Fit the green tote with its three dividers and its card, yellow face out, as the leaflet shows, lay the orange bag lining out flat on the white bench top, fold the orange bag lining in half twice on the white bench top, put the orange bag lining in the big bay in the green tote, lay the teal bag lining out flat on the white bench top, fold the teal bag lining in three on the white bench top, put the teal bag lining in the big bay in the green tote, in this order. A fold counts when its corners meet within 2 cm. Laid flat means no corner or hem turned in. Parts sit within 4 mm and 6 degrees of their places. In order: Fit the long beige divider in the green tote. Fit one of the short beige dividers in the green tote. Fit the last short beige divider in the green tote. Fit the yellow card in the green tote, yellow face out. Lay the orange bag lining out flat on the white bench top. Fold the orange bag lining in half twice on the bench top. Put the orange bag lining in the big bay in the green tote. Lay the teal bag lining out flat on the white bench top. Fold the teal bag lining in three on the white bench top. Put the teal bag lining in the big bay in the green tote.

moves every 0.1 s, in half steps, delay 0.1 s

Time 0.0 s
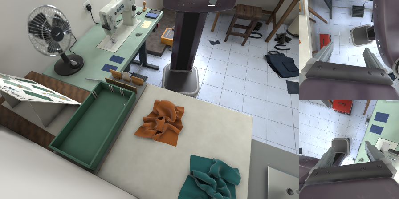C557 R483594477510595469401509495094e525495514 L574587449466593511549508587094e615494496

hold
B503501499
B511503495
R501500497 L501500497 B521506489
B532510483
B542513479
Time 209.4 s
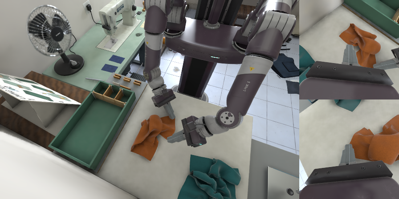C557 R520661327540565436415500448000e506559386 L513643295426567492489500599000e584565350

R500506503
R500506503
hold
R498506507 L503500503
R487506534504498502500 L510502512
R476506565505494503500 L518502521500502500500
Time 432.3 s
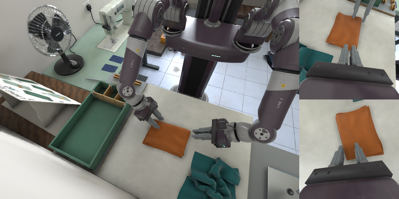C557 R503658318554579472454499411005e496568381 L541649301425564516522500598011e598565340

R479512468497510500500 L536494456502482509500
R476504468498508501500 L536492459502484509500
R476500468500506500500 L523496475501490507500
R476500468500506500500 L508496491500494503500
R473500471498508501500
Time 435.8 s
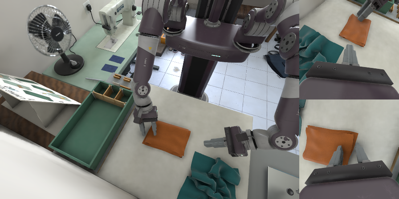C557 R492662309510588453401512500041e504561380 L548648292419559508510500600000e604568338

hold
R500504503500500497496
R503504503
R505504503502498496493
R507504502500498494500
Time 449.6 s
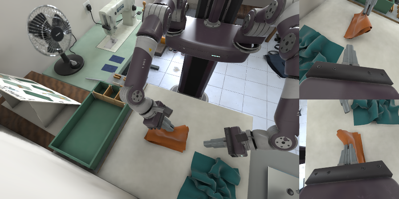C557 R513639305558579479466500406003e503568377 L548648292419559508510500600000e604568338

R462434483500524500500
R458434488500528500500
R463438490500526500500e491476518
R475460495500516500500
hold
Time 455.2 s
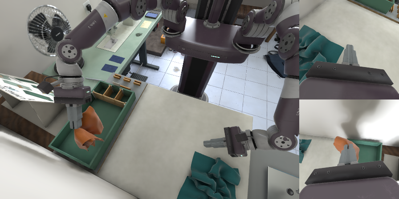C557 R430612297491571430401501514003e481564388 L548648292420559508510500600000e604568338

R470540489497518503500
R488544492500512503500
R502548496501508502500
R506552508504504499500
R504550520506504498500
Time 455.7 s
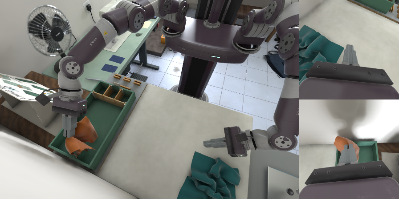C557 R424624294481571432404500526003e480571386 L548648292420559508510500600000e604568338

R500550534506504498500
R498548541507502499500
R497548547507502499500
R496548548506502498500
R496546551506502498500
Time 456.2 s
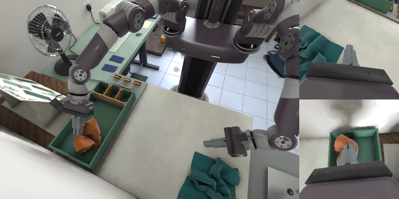C557 R424638303481575436404500529003e479571389 L548648292419559508510500600000e604568338

R496548551507502499500
R494542549506502498500
R495540546506502498500
R496534545
R498532541504500499500
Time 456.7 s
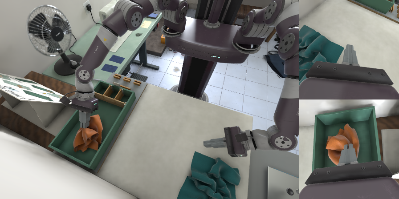C557 R422650316481578440405500530003e477572394 L548648292419559508510500600000e604568338

R498526535
R497522531
R498512520
hold
hold
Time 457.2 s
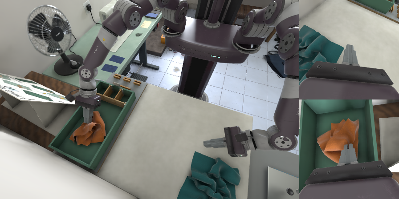C557 R421655322482579441405500530003e476573396 L548648292419559508510500600000e604568338

hold
hold
R505476493e505494496 L502474521500502497500
R506450482e510480494 L505450540498502494500e499470511
R507428471497498503500 L508436550496500493500
R510420465494494502500e506486495 L507438552499498493510e499418540
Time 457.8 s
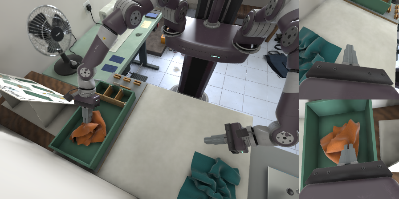C557 R422649320482579441405500530003e478570395 L549643297421561509511500599000e604559345

R509414461491492502500 L502436548500500494500
R509414458491490502500 L496440545502500496525
R517414465491486502500 L488440544502496499500
R525406474493482501500 L479436544500494503526
R534404484493478501500 L476436543501494504500
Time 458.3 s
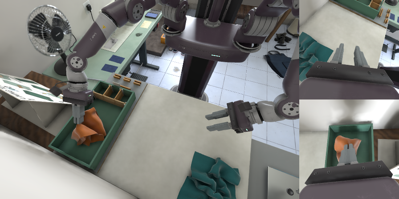C557 R425627310486574434402500520003e480563395 L547626309423563505507500600049e603541357

R545410488494474500500 L478442539501494504500
R567436493497466500500 L487462524
R591460499503458500500
R608482504506452500500
R619492507506450500500
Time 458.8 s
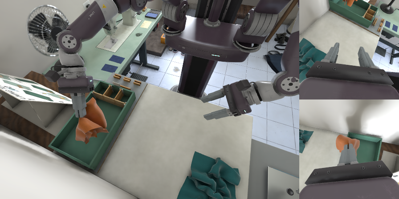C557 R441610307505573432400499491003e485554396 L543617315421562503504500600060e603535363

R623498509506450500500 L503498503
R622498512506448500500
R619504515504448499500
R614512517504448499500
R605518519506448500500
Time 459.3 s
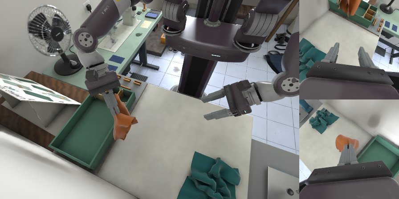C557 R472610309533576444414499449003e494550396 L543617315421562503504500600060e603535363

R597526523504446502500
R592532525503446500500
R588534527503448500500
R587536529503448500500
R581534528501450502500
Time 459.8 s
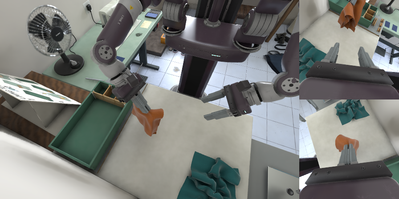C557 R496617315552578466446500416003e499553391 L543617315421562503504500600060e603535363

R552522519501468502500
R521508509
hold
R500500503
hold
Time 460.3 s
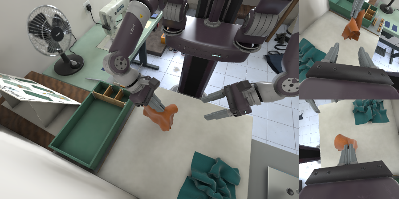C557 R505621317557579477463500407003e501554389 L543617315421562503504500600060e603535363

hold
R501498502500498500500
R503498500
hold
hold
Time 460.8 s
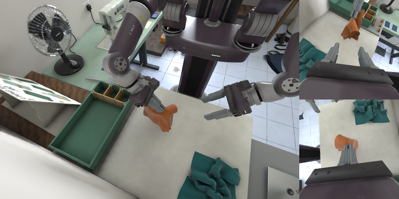C557 R505621317557579478463500407003e501554389 L543617315421562503504500600060e603535363

hold
hold
hold
hold
hold
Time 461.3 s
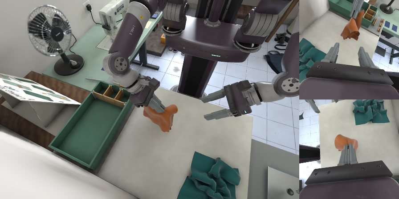C557 R505621317557579478463500407003e501554389 L543617315421562503504500600060e603535363

hold
hold
hold
hold
hold
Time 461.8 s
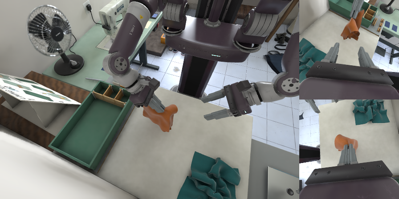C557 R505621317557579478463500407003e501554389 L543617315421562503504500600060e603535363

hold
hold
hold
hold
hold
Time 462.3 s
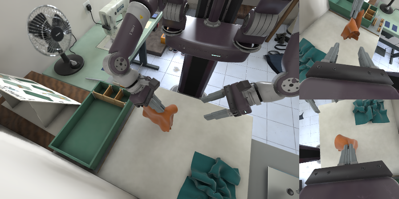C557 R505621317557579478463500407003e501554389 L543617315421562503504500600060e603535363

hold
hold
hold
hold
hold
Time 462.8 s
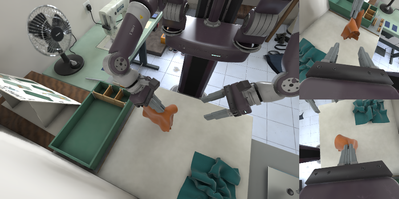C557 R505621317557579478463500407003e501554389 L543617315421562503504500600060e603535363

R516500541500488500500 L520512499500502500500
R533500577500476500500 L540526498500504500500
R540500591500472500500 L551532499500506500500
R540502591502470499500 L550534497500506500500
R537508581502472499500 L549536496500508500500
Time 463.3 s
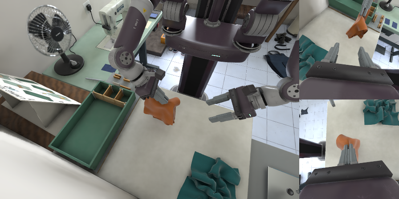C557 R512622332560579485477499403003e505547397 L551622314421562506507500600060e607539359

R532512570503474500500 L549536496500506500500
R530514561503476500500 L549534496500506500500
R531516555502478499500 L544530497500506500500
R522522536500484500500 L528520500
R513530510500490500500
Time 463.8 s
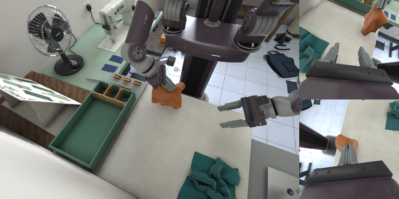C557 R520626347562578498498500400003e509545401 L564632313421561510513500599060e612545353

R507538486
R505544475
R504546465
R506548458
R507550455
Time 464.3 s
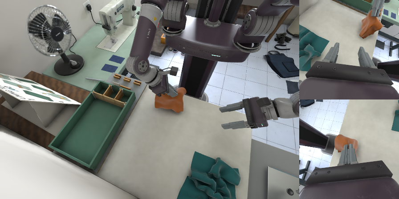C557 R522637342562578501501501400003e507554392 L564632313422561510513500599060e612545353

R508550454
R507546452
R507542452
R507540452
R507540452
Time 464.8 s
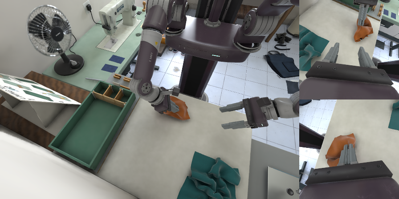C557 R524650329562578501501501400003e507568382 L564632313422561510513500599060e612545353

R507536455
R506530458
R505522462
R503516469
R503508482
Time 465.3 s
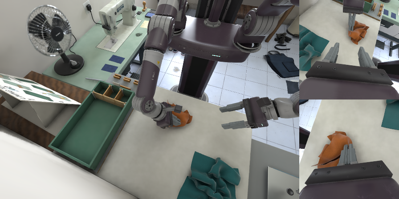C557 R525658318562579501501501400003e507581374 L564632313422561510513500599060e612545353

hold
hold
hold
hold
hold
R495474512500502500500 L486486512499496498500
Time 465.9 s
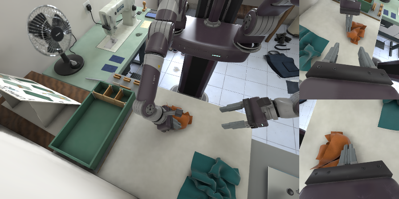C557 R525659316562579500501500400003e507581374 L564632313422561510513500599060e612545353

R490448522500506500500 L471472522499490498500
R483430530500510500500 L464466528500488497500
R479424534500514500500 L464466528500486497500
R473420530500518500500 L464468525499486498500
R469418529503522500500 L464468525500488500500
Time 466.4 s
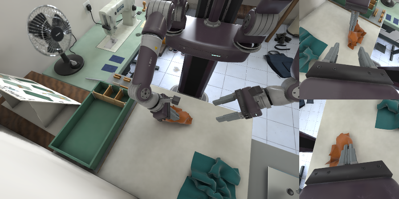C557 R521643322561579492489499401003e506564383 L555625318422563501502500600060e608537363

R468418524503526500500 L464468525502488499500
R467420517502528499500 L465468524500488497500
R467424507500532500500 L465468524499488498500
R467432501500532500500 L467470523499488498500
R480458501500520500500 L479480515
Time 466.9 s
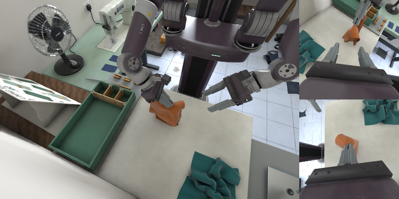C557 R512623326557579477463500407003e505548395 L546617324424564493491500600060e605530374

R493484501500508500500 L494492505500498500500
L500498500
R502498499
hold
hold
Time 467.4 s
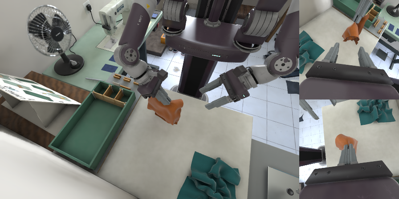C557 R511621325557579475460500408003e505547396 L545616325424564492490500599060e604529376

hold
R500496503
L501498502
hold
hold
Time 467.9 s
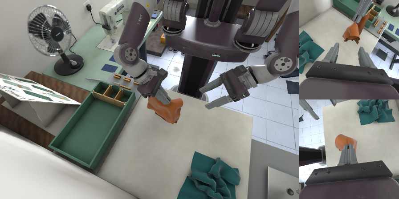C557 R511621326557579475460500408003e505547396 L545616325424564492490500599060e604529376

hold
hold
hold
hold
hold
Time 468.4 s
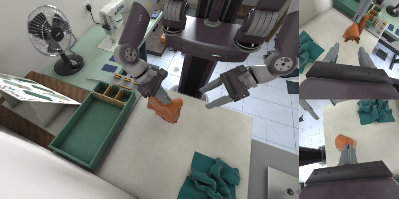C557 R511621326557579475460500408003e505547396 L545616325424564492490500599060e604529376

hold
hold
hold
hold
hold
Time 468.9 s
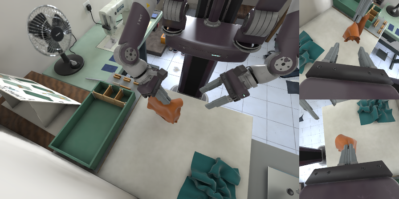C557 R511621326557579475460500408003e505547396 L545616325424564492490500599060e604529376

hold
hold
hold
hold
hold
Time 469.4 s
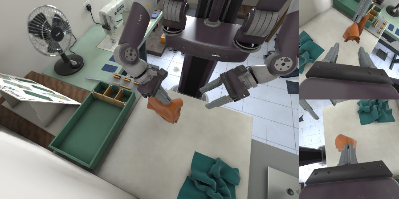C557 R511621326557579475460500408003e505547396 L545616325424564492490500599060e604529376

hold
hold
hold
hold
hold
L476500509500494503500
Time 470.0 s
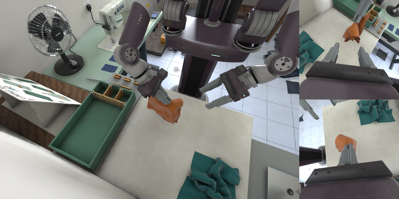C557 R511621326557579475460500408003e505547396 L545616325424564492490500599060e604529376

L452500514500488506500
L442500518498486507500
L443498516498486507500
L448502513498488507500
L455508509498488507500
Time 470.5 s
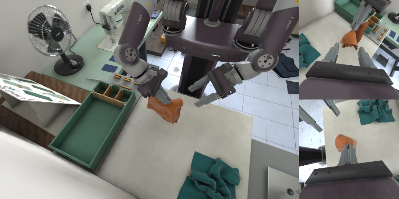C557 R511621326557579475460500408003e505547396 L532616328422561484480500598060e599531379

L465516506500492506500
L474520501498496504500
L479522497498496504500
L482524497
L482524497498496504500
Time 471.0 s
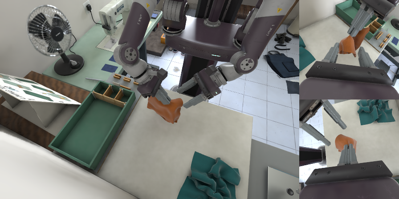C557 R511621326557579475460500408003e505547396 L524621328421557479474500597060e595536377

L483524499
L489514499
hold
hold
hold
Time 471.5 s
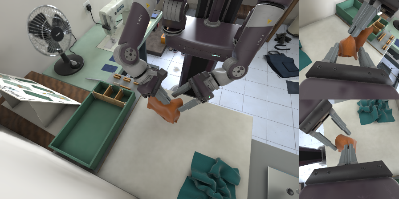C557 R511621326557579475460500408003e505547396 L521625327420556477473500596060e593539376

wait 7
L499502496500506500525
L495506491500512500500
L494516492500512500500
L492524496
L490526498498502501500
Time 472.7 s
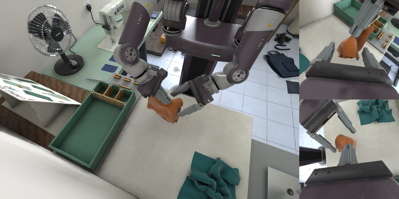C557 R511621325557579475460500408003e505547396 L520628325419556483479500598085e591542371

L492524499500504500483
L497512500502512499500
L502500499500518497465
L505496496500522497500
L505496496500524497490
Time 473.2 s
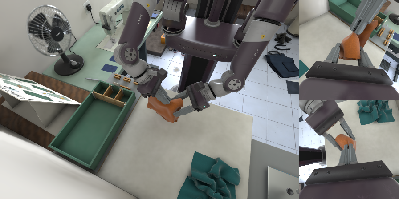C557 R511621326557579475460500408003e505547396 L518632325419557491489500599050e589545366

L506496498500522494490
L504494499500518494490
L503494500500516497490
L502494499499516498490
L502496499499514498490
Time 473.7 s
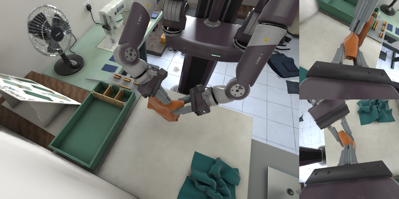C557 R511621326557579475460500408003e505547396 L519631324420560506507500600020e589546361

L502496499500512497494
L503496500500508497500
hold
hold
hold
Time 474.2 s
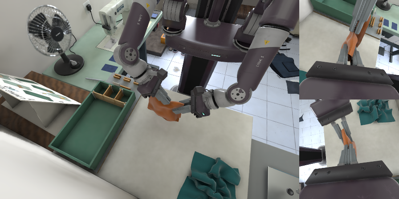C557 R511621326557579475460500408003e505547396 L519631323422562512515500599015e588546359

hold
hold
hold
hold
hold
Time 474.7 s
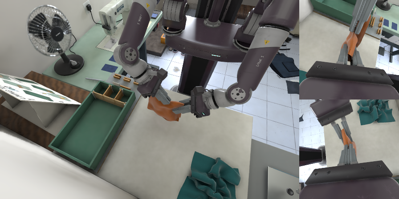C557 R511621326557579475460500408003e505547396 L519631323422562512515500599015e588546359

hold
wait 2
L504494499499508498497
L507488496497516497496
L509484492499520496500
L510486494499520496500
